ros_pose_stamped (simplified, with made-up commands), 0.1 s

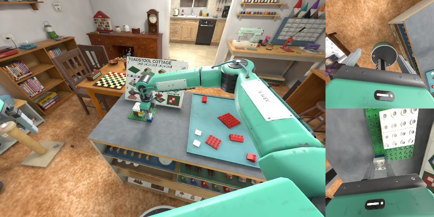R 628 -42 53, -1 0 -100, 91 -42 0, 31. L 416 380 264, -1 0 -100, 39 -92 0, 110. Base. Camera 136 -16 561, 71 -16 -68, -22 -98 0
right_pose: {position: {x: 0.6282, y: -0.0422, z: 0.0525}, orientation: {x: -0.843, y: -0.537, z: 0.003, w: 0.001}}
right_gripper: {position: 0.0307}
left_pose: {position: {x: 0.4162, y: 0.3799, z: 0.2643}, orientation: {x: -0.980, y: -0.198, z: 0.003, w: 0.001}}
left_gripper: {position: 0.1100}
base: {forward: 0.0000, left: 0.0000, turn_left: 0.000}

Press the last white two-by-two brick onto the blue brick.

right_pose: {position: {x: 0.6286, y: -0.0441, z: 0.0526}, orientation: {x: -0.843, y: -0.537, z: 0.003, w: 0.001}}
right_gripper: {position: 0.0211}
left_pose: {position: {x: 0.4163, y: 0.3799, z: 0.2642}, orientation: {x: -0.980, y: -0.198, z: 0.003, w: 0.002}}
